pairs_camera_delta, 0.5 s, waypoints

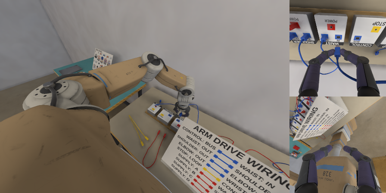R 421 261 83, -38 56 74, 8 81 -58, 28, tips 0 -23 146, 0 22 146. L 257 127 689, 21 55 81, -80 -37 47, 9, tips 0 12 145, 0 -13 146. Base. Head 50 44. Camera 1528, 0 -72 -69

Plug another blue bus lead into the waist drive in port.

R: position x=+0 y=+0 z=+0 rotation rx=-0.1 ry=+0.0 rz=+0.0 grip=-1 thumb thumb_x=+0 thumb_y=+0 thumb_z=+0 | L: position x=+0 y=+8 z=+5 rotation rx=+0.5 ry=+0.6 rz=+0.7 grip=-9 thumb thumb_x=+0 thumb_y=-30 thumb_z=-19 index index_x=+0 index_y=+46 index_z=-35 | base forward=+0 left=+0 turn_left=+0.0 | head pan=-0.1 tilt=+0.0
